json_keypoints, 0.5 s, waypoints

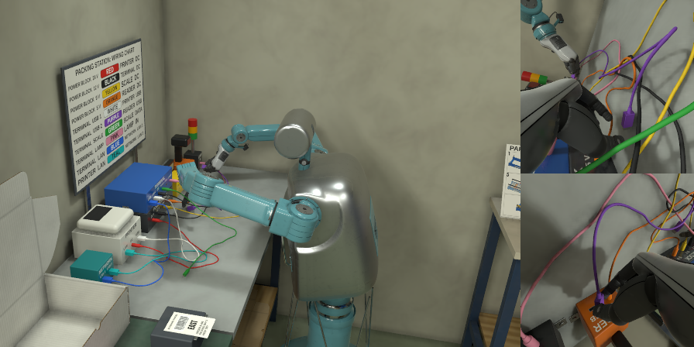R 615 -449 66, 76 -41 -51, 6 82 -57, 5, tips 14 33 125, 15 61 126, 7 45 65. L 604 -140 42, 39 -11 -92, 16 99 -5, 16, tips 16 -25 124, 16 -69 125, 7 -43 74. Base. Camera -2 1637 974, 16 -90 -40, -98 -19 4
{"right": {"points": [523.9, -399.8, 126.9, 614.4, -458.8, 73.3, 615.9, -438.6, 59.2], "thumb": [14.1, 33.1, 124.8], "index": [15.3, 60.6, 126.2], "middle": [6.5, 44.9, 65.1]}, "left": {"points": [557.3, -127.0, 152.4, 606.4, -122.0, 41.5, 600.6, -157.6, 43.2], "thumb": [15.5, -25.1, 124.2], "index": [15.7, -69.3, 125.4], "middle": [6.6, -43.3, 73.6]}, "base": [0.0, 0.0, 0.000]}

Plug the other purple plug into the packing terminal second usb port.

{"right": {"points": [528.9, -436.8, 134.2, 621.7, -463.5, 62.4, 621.6, -444.1, 57.8], "thumb": [14.5, 40.3, 123.1], "index": [16.5, 52.8, 123.9], "middle": [6.4, 44.9, 65.2]}, "left": {"points": [556.3, -127.4, 152.0, 606.3, -122.0, 41.6, 600.8, -157.6, 43.2], "thumb": [15.3, -24.9, 124.2], "index": [15.6, -69.2, 126.0], "middle": [6.6, -43.7, 73.4]}, "base": [0.0, 0.5, -0.001]}
